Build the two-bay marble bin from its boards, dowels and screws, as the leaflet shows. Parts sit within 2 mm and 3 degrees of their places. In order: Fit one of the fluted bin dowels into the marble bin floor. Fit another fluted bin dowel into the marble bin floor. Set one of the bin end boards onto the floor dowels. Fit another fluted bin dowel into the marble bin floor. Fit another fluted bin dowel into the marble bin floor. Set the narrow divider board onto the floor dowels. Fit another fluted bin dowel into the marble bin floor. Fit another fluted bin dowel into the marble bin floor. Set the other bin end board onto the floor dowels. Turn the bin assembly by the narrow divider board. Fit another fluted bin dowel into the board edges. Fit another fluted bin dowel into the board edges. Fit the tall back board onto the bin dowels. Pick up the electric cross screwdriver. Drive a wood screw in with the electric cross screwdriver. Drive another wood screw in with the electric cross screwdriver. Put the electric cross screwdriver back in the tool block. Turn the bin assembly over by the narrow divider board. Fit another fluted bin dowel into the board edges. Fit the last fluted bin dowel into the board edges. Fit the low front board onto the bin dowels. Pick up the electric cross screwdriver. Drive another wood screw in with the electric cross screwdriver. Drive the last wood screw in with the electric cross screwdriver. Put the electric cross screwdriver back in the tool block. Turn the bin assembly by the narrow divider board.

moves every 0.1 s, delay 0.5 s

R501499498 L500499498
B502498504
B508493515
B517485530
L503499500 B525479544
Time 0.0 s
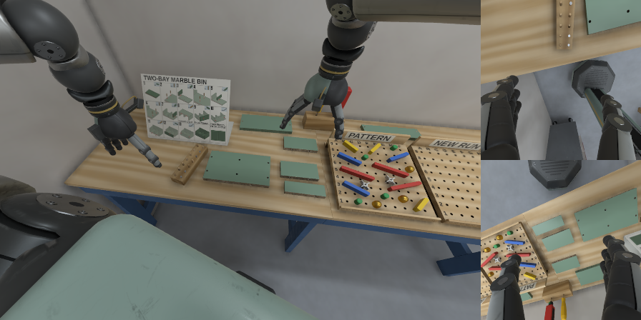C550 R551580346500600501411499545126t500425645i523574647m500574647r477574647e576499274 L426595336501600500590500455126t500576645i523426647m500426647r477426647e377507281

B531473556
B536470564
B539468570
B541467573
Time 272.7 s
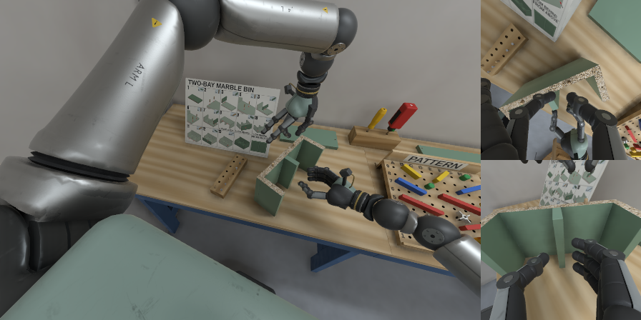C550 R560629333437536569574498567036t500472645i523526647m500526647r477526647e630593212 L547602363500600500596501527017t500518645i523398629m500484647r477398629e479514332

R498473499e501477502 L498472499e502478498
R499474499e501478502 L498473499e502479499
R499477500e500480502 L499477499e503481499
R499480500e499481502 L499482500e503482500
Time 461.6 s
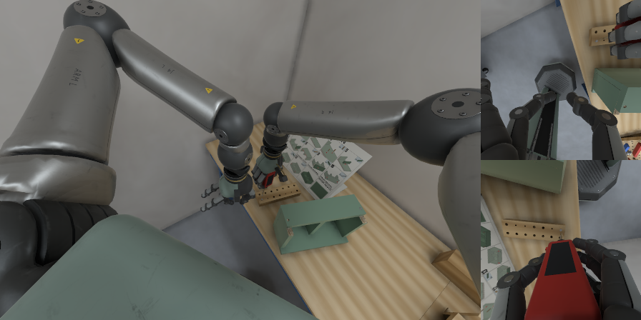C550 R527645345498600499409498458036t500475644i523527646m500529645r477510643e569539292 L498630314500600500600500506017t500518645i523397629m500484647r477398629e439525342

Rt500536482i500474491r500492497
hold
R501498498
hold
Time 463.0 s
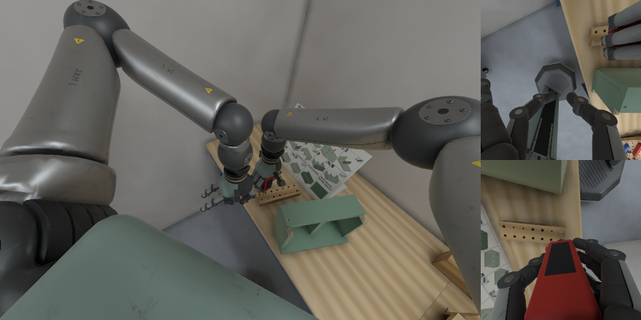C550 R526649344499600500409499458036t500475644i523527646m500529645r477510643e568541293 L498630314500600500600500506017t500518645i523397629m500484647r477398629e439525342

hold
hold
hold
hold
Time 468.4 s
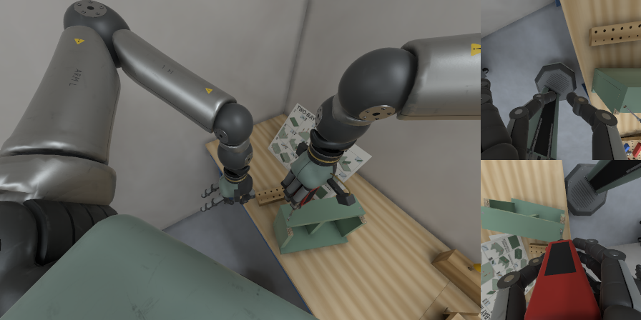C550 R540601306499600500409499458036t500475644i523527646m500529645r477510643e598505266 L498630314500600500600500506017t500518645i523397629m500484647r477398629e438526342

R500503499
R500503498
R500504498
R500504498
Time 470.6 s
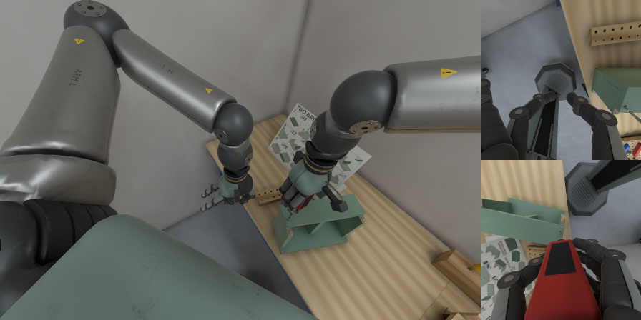C550 R540607305499600500409499458036t500475644i523527646m500529646r477510643e599509269 L498630314500600500600500506017t500518645i523397629m500484647r477398629e438526342

R501509498i500476493m500484496
hold
hold
hold
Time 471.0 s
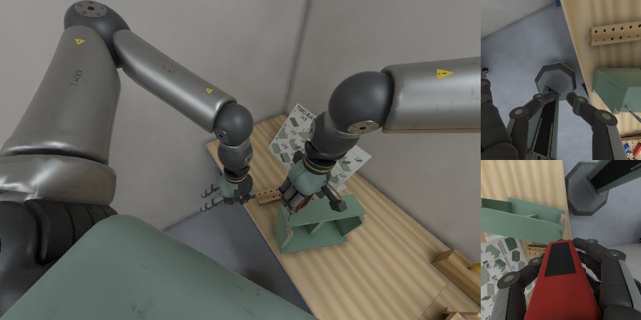C550 R540608306499600500409499458036t500475644i523527646m500529646r477510643e599509270 L498630314500600500600500506017t500518645i523397629m500484647r477398629e439526343

hold
R500509498
hold
hold
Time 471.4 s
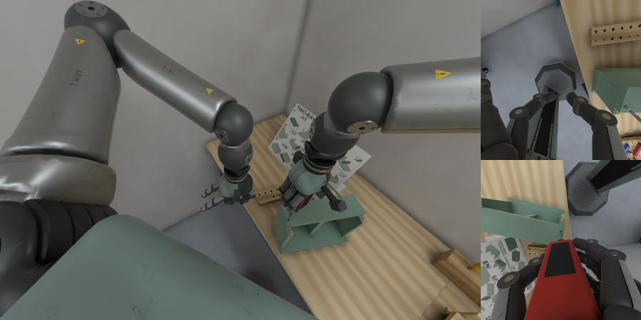C550 R540608306499600500409499458036t500475644i523527646m500529645r477510643e599509270 L498630314500600500600500506017t500518645i523397629m500484647r477398629e439526343

hold
hold
hold
hold
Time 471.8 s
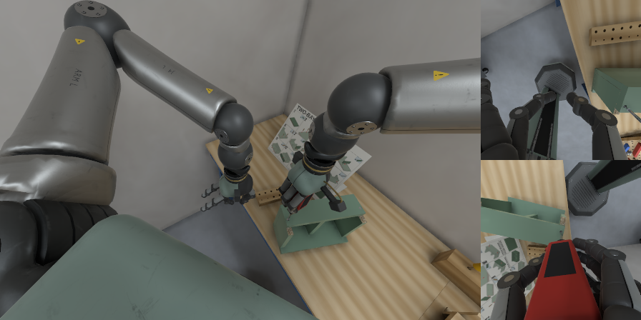C550 R540608306499600500409500458036t500475644i523526646m500529645r477510643e598509270 L498630314500600500600500506017t500518645i523397629m500484647r477398629e439526343

hold
hold
R501508498
hold
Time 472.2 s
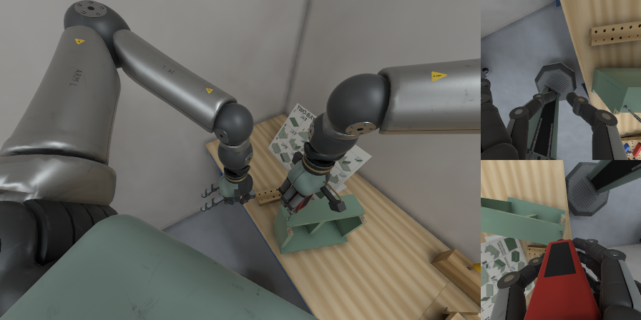C550 R540609306499600500409499458036t500475644i523526646m500529645r477510643e598509270 L498630314500600500600500506017t500518645i523397629m500484647r477398629e438526343

R500508497
R500509498
hold
hold
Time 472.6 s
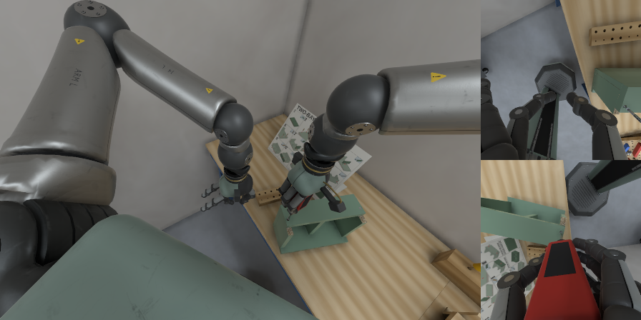C550 R540609306499600500409499458036t500475644i523526646m500529645r477510643e598510270 L498630314500600500600500506017t500518645i523397629m500484647r477398629e438526343

R501509497
hold
hold
hold
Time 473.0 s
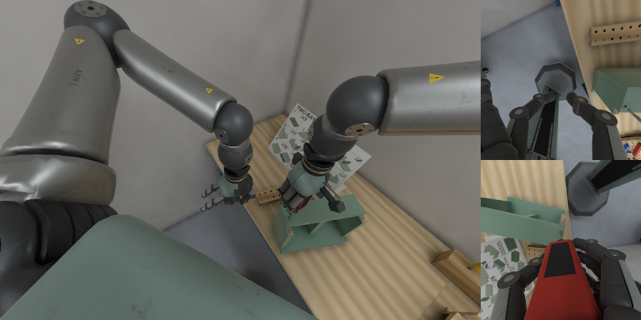C550 R540609306499600500409500458036t500475644i523526646m500529645r477510643e599510270 L498630314500600500600500506017t500518645i523397629m500484647r477398629e438526343

R500509498
hold
hold
hold
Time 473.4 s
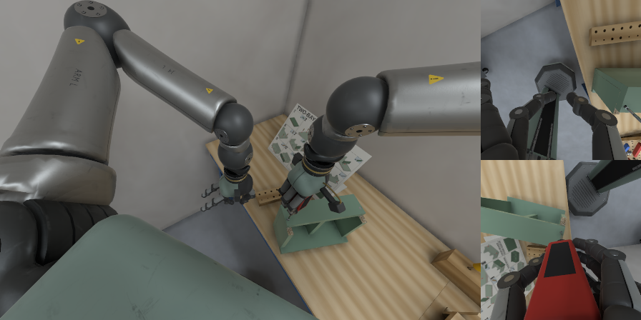C550 R540610306499600500410499457036t500475644i523526646m500529645r477510643e599510270 L498630314500600500600500506017t500518645i523397629m500484647r477398629e439526343

R501509498
hold
R501509497
hold
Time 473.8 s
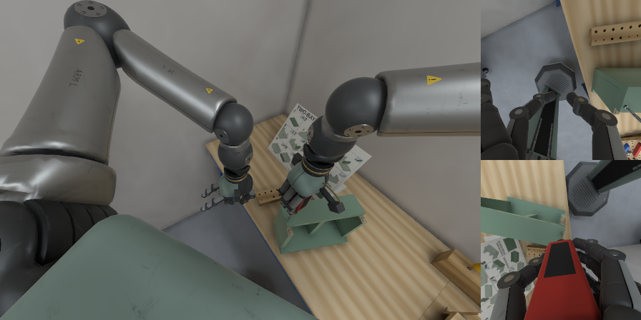C550 R540610306500600500410500457036t500475644i523526646m500529645r477510643e598510271 L498630314500600500600500506017t500518645i523397629m500484647r477398629e439526343

hold
R500509498
hold
hold
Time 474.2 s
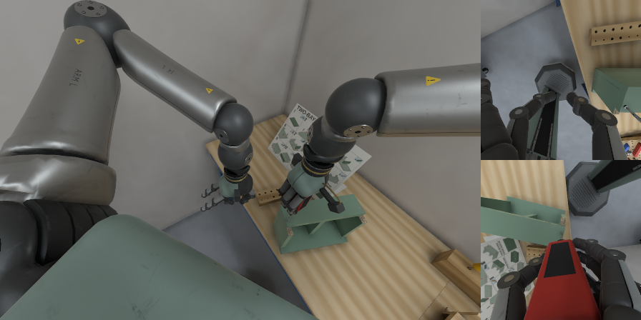C550 R540610306499600500410499457036t500475644i523526646m500529645r477510643e599510271 L498630314500600500600500506017t500518645i523397629m500484647r477398629e439526343

hold
R501509497
R501509497500501501500
hold
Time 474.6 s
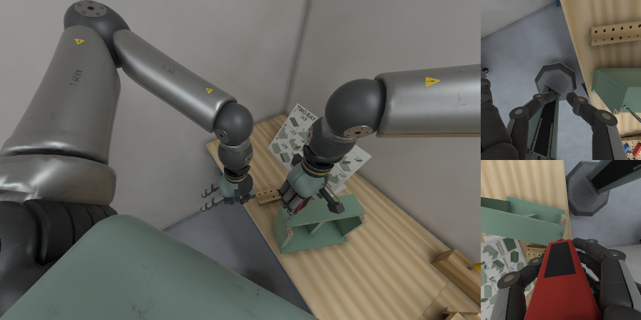C550 R540611306499600500410500457036t500475644i523526646m500529645r477510643e598511271 L498630314500600500600500506017t500518645i523397629m500484647r477398629e438526343

hold
R500509498
R500509498
hold
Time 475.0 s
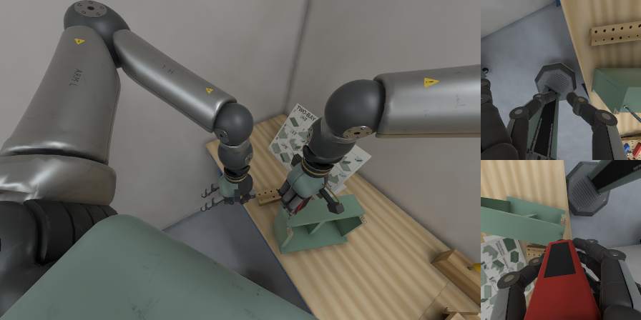C550 R540611306499600500410500457036t500475644i523526646m500529645r477510643e599511271 L498630314500600500600500506017t500518645i523397629m500484647r477398629e439526343

hold
R501509498
hold
R500509497
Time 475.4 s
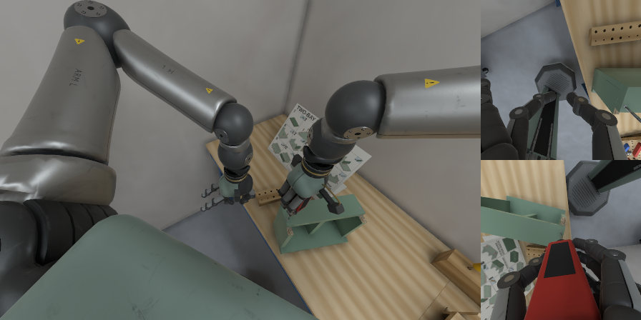C550 R540611306499600500410499457036t500475644i523526646m500529645r477510643e599511271 L498630314500600500600500506017t500518645i523397629m500484647r477398629e438526343

hold
hold
R501509497
hold
